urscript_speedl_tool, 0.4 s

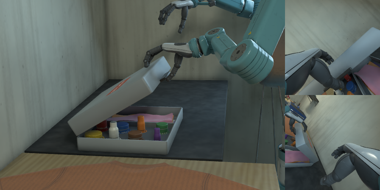R 115 206 1892, -37 90 -23, -77 -44 -47, 80, tips 15 0 125, 21 94 126, 4 95 125. L 43 311 1501, -55 82 11, 81 57 -16, 71, tips 15 -3 125, 21 -89 125, 4 -89 125. Base. Camera 540, -1 25 97, 100 3 0

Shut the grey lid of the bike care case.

speedl(in_tool([0.000, 0.000, 0.000, 0.00, 0.00, 0.00]), a=5) # right
rq_move(43) # right
set_thumb([0.000, 0.000, 0.000]) # right
set_index([0.000, 0.000, 0.000]) # right
set_middle([0.000, 0.000, 0.000]) # right
speedl(in_tool([0.001, 0.072, 0.035, 0.15, 0.00, 0.00]), a=5) # left
rq_move(62) # left
set_thumb([0.003, 0.003, -0.001]) # left
set_index([0.000, -0.004, 0.000]) # left
set_middle([0.000, -0.005, 0.000]) # left
set_base([0.000, 0.000, 0.000])
